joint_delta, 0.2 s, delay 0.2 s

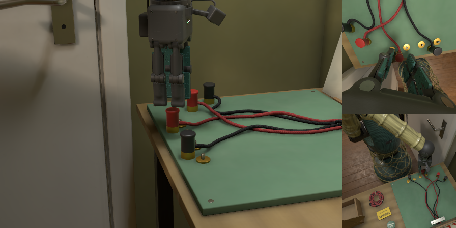R joints 154 -3 38 109 -18 -50 81, 592 110 72, 1 0 -100, -54 -84 0, 34. Torso joints 397. Camera 354 -621 323, 29 89 -36, 95 -31 -2

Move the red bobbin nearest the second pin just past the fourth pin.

R488495497507491517507500
